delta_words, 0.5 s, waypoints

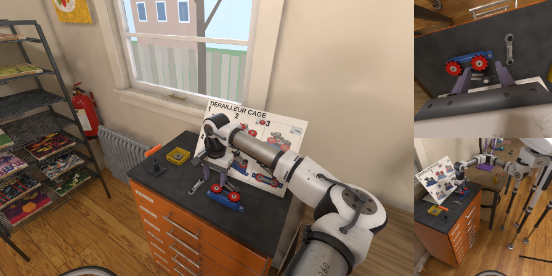R 27 503 498, -1 100 1, -85 -1 53, 54. Base. Head -8 33. Camera 592, 0 55 84, 100 0 0

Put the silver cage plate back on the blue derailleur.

R left 66 down 11 away 41 tipaway 0 close 16 B500500500
